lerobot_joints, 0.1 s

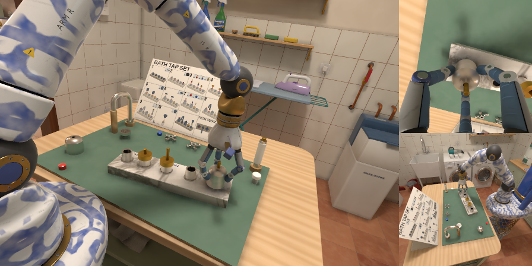R joints -1 32 -38 108 24 50 -133, 443 -210 82, -2 0 -100, 10 100 0, 46, tips 0 -30 146, 27 17 146, -27 16 146. Torso joints 539. Base. Camera -48 -334 440, 84 33 -44, 42 -90 13
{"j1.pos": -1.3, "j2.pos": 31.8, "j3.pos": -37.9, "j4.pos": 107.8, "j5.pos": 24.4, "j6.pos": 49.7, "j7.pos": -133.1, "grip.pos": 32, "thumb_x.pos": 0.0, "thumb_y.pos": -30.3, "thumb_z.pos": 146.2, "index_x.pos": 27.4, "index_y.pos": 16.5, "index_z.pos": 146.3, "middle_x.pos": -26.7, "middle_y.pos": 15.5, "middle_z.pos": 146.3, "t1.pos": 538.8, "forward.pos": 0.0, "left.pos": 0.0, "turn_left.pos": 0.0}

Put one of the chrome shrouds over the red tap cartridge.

{"j1.pos": -0.8, "j2.pos": 32.4, "j3.pos": -37.4, "j4.pos": 108.1, "j5.pos": 25.0, "j6.pos": 48.6, "j7.pos": -133.7, "grip.pos": 22, "thumb_x.pos": 0.0, "thumb_y.pos": -20.3, "thumb_z.pos": 143.2, "index_x.pos": 14.2, "index_y.pos": 8.3, "index_z.pos": 141.6, "middle_x.pos": -13.4, "middle_y.pos": 7.1, "middle_z.pos": 141.2, "t1.pos": 538.8, "forward.pos": 0.0, "left.pos": 0.0, "turn_left.pos": 0.0}
